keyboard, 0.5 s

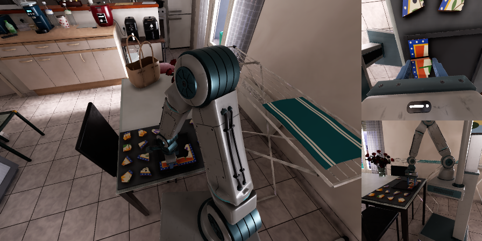R -57 681 331, -1 100 0, -26 -1 97, 55. Base. Camera 1489, 0 74 68, 100 0 0

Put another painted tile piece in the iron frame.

> f7 s2 x4
